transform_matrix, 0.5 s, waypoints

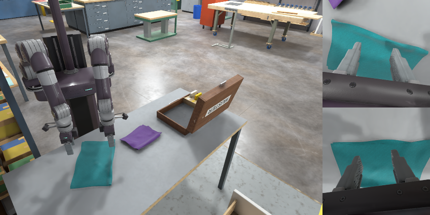R 449 -93 129, 1 -4 -100, -99 17 -2, 56. L 478 106 127, -1 1 -100, 98 -18 -1, 56. Base. Camera 1312 -10 893, -74 36 -57, 43 90 1
right matrix: -0.170 -0.985 0.011 0.449 -0.985 0.169 -0.035 -0.093 0.033 -0.017 -0.999 0.129; gripper: 0.056
left matrix: 0.179 0.984 -0.012 0.478 0.984 -0.179 0.008 0.106 0.006 -0.013 -1.000 0.127; gripper: 0.056
base: 0.000 0.000 0.000

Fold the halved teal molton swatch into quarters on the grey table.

right matrix: -0.340 -0.940 0.001 0.427 -0.940 0.340 0.001 -0.101 -0.001 -0.001 -1.000 0.133
left matrix: 0.340 0.940 -0.006 0.490 0.940 -0.340 0.003 0.086 0.000 -0.007 -1.000 0.132
